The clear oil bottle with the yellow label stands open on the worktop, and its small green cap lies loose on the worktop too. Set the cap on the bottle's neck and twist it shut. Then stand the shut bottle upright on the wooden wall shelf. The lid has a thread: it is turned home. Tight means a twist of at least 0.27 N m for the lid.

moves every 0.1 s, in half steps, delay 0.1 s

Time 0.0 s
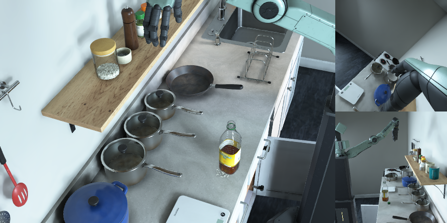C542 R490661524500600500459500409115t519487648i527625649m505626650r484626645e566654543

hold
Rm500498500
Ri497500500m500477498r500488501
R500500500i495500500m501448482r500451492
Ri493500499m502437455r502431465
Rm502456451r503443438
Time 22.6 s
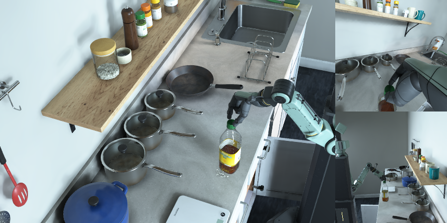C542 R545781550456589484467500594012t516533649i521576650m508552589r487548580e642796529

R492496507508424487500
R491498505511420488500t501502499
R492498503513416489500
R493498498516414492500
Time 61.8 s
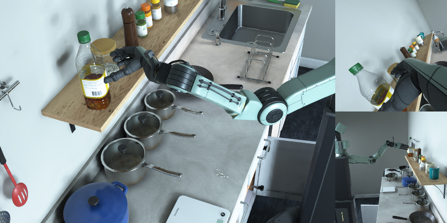C542 R445688517405530508508499600104t519494649i527618650m505617650r484617645e566726502

R595498493
R580500492
R541500497
R508500499
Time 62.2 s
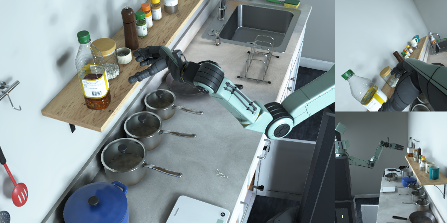C542 R464688516405530508508499600104t519494649i527617650m505617650r484617645e572739499

hold
hold
hold
hold
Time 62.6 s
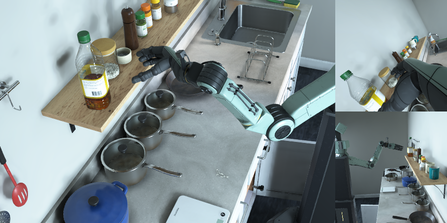C542 R465689516405530508508499600104t519494649i527617650m505617650r484617645e572740499

R504494499
hold
R499498498
hold
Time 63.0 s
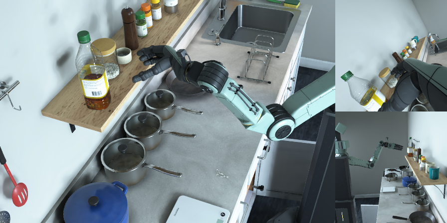C542 R465688516405530508508499600104t519494649i527617650m505617650r484617645e572739499

hold
hold
hold
hold
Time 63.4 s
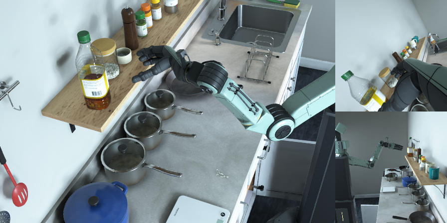C542 R465688516405530508508499600104t519494649i527617650m505617650r484617645e572739499

hold
hold
hold
hold
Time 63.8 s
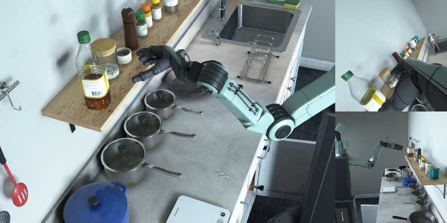C542 R465688516405530508508499600104t519494649i527617650m505617650r484617645e572739499

hold
hold
hold
hold
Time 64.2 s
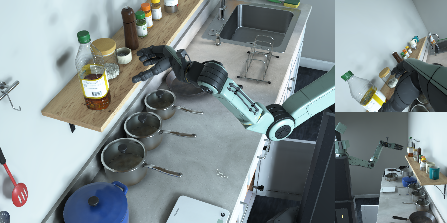C542 R465688516405530508508499600104t519494649i527617650m505617650r484617645e572739499

done
